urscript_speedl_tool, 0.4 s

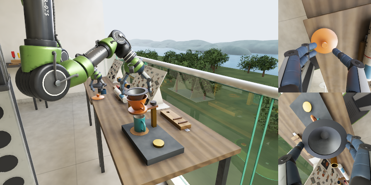R -16 227 723, 7 100 3, -100 6 3, 108, tips 0 -63 145, 12 62 147, -12 62 147. L -351 392 1287, 0 100 0, 99 0 10, 41, tips 0 29 145, 12 -28 146, -12 -29 146. Base. Camera 471, 0 31 95, 100 1 0

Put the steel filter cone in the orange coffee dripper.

speedl(in_tool([0.004, -0.003, 0.009, 0.00, -0.02, 0.00]), a=5) # right
rq_move(66) # right
set_thumb([0.000, 0.000, 0.000]) # right
set_index([0.000, 0.000, 0.000]) # right
set_middle([0.000, 0.000, 0.000]) # right
speedl(in_tool([-0.002, 0.001, -0.003, 0.00, 0.00, 0.00]), a=5) # left
rq_move(172) # left
set_thumb([0.000, 0.000, 0.000]) # left
set_index([0.000, 0.000, 0.000]) # left
set_middle([0.000, 0.000, 0.000]) # left
set_base([0.000, 0.000, 0.000])
